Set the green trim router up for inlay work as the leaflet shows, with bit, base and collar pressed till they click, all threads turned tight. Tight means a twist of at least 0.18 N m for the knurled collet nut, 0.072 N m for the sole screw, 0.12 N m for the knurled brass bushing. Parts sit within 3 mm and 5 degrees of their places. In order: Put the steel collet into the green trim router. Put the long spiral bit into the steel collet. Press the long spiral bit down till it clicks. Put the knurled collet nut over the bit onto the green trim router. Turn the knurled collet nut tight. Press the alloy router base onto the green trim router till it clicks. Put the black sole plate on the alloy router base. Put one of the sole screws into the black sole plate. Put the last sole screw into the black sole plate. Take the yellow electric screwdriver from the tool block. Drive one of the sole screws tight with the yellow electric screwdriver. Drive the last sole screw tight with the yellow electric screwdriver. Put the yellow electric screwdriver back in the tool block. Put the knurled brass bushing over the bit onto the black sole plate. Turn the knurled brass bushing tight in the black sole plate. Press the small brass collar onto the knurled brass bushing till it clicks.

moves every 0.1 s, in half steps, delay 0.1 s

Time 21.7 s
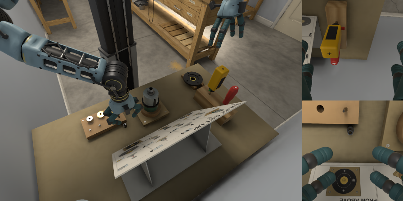C553 R477631326500600500585500552044t519470614i519530614m481530614r481470614e409541332 L575581388517595475583500556112t519566631i519434631m481434631r481566631e589525474

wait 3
Rt500499501m500501501r500499501
Rt500493507i500507507m500506507r500494507
Rt500481515i500519515m500519515r500481515
Rt500474516i500525516m500525516r500475516
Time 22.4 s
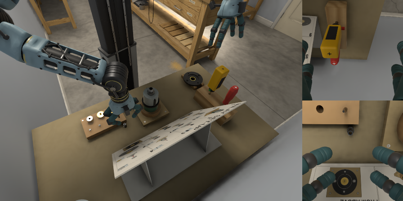C553 R477632326500600500586500552047t519468616i519531616m481532616r481468616e409541332 L575581388517595475583500556112t519566631i519434631m481434631r481566631e589525474

Rt500475511i500528511m500528511r500472511
Rt500485504m500520504r500480504
Rt500490499i500512500m500512500r500488500
Rt500495499
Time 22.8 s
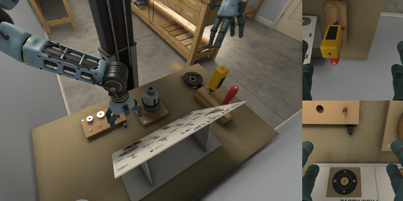C553 R477632326500600500586500552106t519439632i519561632m481561632r481439632e409541332 L575581388517595475583500556112t519566631i519434631m481434631r481566631e589525474

Rr500498500
R499502503497500499500t500508500i500492500m500491500r500509500
R497508503489502493500t500512500i500487500m500488500r500512500
R495514504479502488500t500511500m500488500r500512500
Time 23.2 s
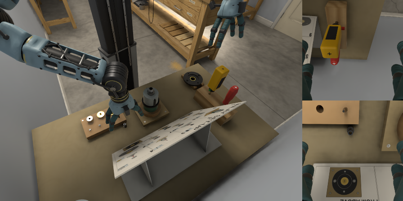C553 R477632326500600500586500552112t519436631i519564631m481564631r481435631e409541332 L575581388517595475583500556112t519566631i519434631m481434631r481566631e589525474

R493520505469504483500t500511500i500489500m500489500r500511500
R493524505463504479500t500511500i500488500m500489500r500511500
R494526506460504476500t500511500i500488500m500488500r500511500
R494528506460504476500t500511500i500488500m500489500r500511500
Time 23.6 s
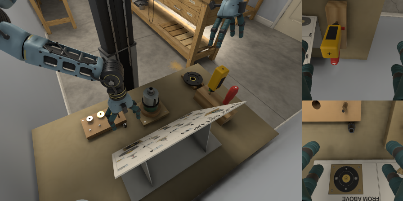C553 R476635326508599485587501550082t519451631i519550631m481550631r481450631e406541335 L575581388517595475583500556112t519566631i519434631m481434631r481566631e589525474

R494528506460504476500t500511500i500488500m500489500r500511500
R496526506462504477500t500511500i500488500m500489500r500511500
R496520506468502482500t500512500i500488500m500488500r500511500
R496514506476502487500t500512500i500488500m500488500r500512500
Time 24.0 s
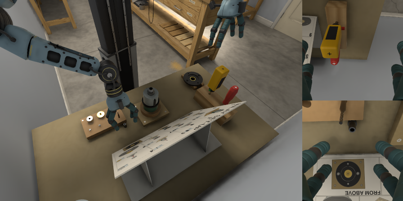C553 R476639326520591463588500548055t519464631i519536631m481537631r481462631e403545340 L575581388517595475583500556112t519566631i519434631m481434631r481566631e589525474

R497508503485502493500t500511500i500489500m500488500r500512500
R497504503t500506500i500495500m500494500r500506500
Rt500504500i500495500m500494500r500506500
Rt500503499i500496499m500495499r500505499
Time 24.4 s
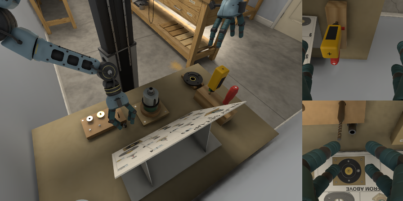C553 R476641326525585453588500547030t519477631i519524631m481525631r481475632e402548343 L575581388517595475583500556112t519566631i519434631m481434631r481566631e589525474

Rt500501500i500498500m500498500r500502500
Ri500499500m500499500r500502500
R499508503r500501500
R499518503
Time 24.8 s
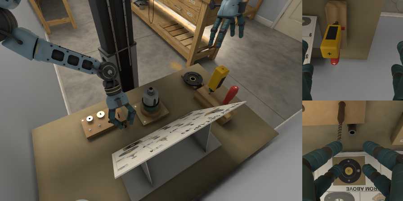C553 R476641326525585453588500547026t519479631i519521631m481521631r481478631e402548344 L575581388517595475583500556112t519566631i519434631m481434631r481566631e589525474

R499528503
R498532501
R498530501
R498522501
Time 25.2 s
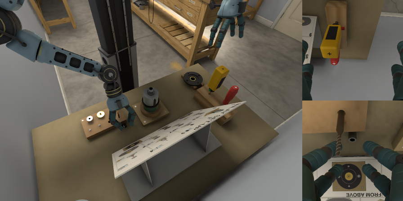C553 R476645326525585453588500547026t519479631i519521631m481521631r481479631e404550345 L575581388517595475583500556112t519566631i519434631m481434631r481566631e589525474

R499512503
hold
hold
hold
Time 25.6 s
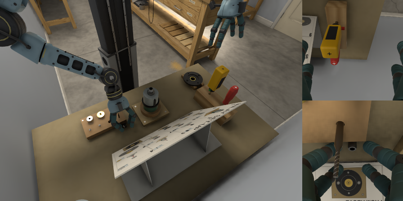C553 R476648326525585453588500547026t519479631i519521631m481521631r481479631e405551346 L575581388517595475583500556112t519566631i519434631m481434631r481566631e589525474

Rt500506500i500495500m500494500r500506500
hold
Rt500506500i500495500
Rt500506500i500495500m500494500r500506500
Rt500506500i500495500m500494500r500506500
